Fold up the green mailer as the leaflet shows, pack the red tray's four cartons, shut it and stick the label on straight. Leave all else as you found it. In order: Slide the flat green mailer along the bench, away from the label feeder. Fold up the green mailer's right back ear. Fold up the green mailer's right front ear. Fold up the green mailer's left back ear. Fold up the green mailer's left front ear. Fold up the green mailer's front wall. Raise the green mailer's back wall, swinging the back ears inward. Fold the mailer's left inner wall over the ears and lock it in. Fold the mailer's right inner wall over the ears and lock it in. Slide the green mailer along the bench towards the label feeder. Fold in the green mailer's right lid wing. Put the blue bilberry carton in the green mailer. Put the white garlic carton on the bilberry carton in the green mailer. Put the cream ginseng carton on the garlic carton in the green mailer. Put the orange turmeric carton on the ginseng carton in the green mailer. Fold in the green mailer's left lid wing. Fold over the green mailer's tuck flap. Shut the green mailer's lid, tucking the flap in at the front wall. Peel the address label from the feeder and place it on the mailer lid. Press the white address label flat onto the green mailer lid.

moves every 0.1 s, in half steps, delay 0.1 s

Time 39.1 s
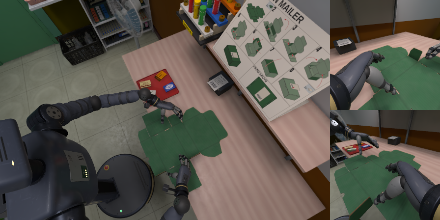C566 R495755280458582539558491581096t515488623i521606624m504606625r487607622l472604602e454727181 L493748348532574441405526481096t515512623i521394624m504394625r487393622l472396602e374730363

R477530547464492460500 L490488574518470450500
R477544540472494463500 L487490563522470452500
R482558531477494469500 L489496557519472455500
R490552520486496481500 L494500539514482471500
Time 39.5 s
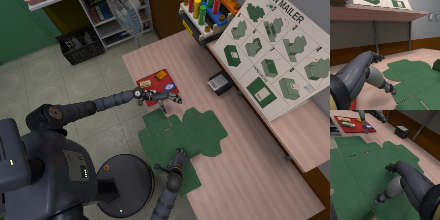C566 R491763289480597514552498586096t515488623i521606624m504606625r487607622l472604602e456730190 L492745365568561460427561468096t515512623i521394624m504394625r487393622l472396602e366737352

R497534505
R495528497
R498526496495500504500m500502501 L503504499
Rt500499500m500502501
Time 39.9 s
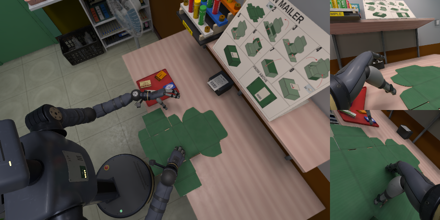C566 R491766291488598512551496586096t515488623i521606624m504605624r487607622l472604602e455731191 L491744368576556466435568467096t515512623i521394624m504394625r487393622l472396602e367738349

hold
R496526495495500504500m499504502
R495522497500500493500 L506502502
R493520496506498480500 L509502504
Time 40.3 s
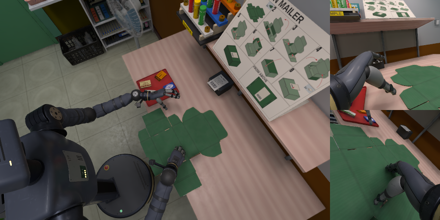C566 R491766291490599513551494586096t515488623i521606624m505605625r487607622l472604602e454731190 L491745368576556466435568467096t515512623i521394624m504394625r487393622l472396602e367738349

R491518492511498472500m499503500 L509502504
R490518489515500469500 L507504500
R490518489516500468500t500503501 L517526489
R494520491516500468500t500503501 L531548482
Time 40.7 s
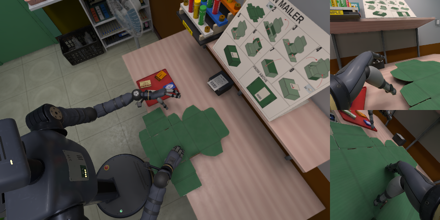C566 R490765291511597521548477585096t515486622i521606624m504608626r487607622l472604602e446734184 L493745368576556466435568467096t515512623i521394624m504394625r487393622l472396602e369739348

R497520493511500479500t500503501m500499500 L537546469
L534524458
Rm501498500 L517486463498504499500
Rt501503501m501497500 L496454476495506497500
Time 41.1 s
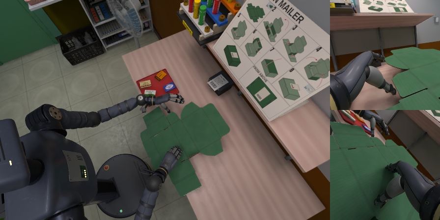C566 R489765290523594526544466583096t514487623i521606624m503609625r487607622l472604602e440735183 L499752362576556466435568467096t515512623i521394624m504394625r487393622l472396602e374740342

L491442473491512492500
Rm501497501 L498446463488514490500
R507524497498498511500t501504501m501496501 L517466456488510497500t503500500
R508526498493498522500 L536488452490506505500
